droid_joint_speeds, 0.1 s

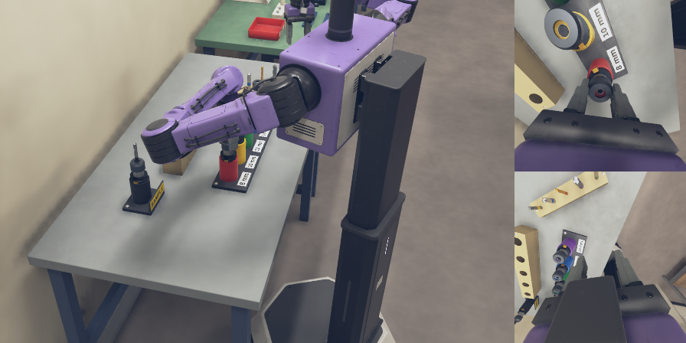R joints 145 96 44 120 -46 -125 112, 390 -419 274, 0 0 -100, -68 -73 0, 54. L joints 66 41 94 128 -75 -112 -166, 338 84 141, 0 0 -100, -95 32 0, 41. Torso joints 828. Base. Camera -513 1283 1125, 42 -68 -60, -84 -54 1

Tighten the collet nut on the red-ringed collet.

[0.00, -0.01, 0.00, 0.00, 0.00, 0.01, 0.01, 0.43, 0.00, 0.01, 0.00, 0.00, 0.00, 0.01, -0.01, 0.42, 0.000, 0.000, 0.000, 0.00]
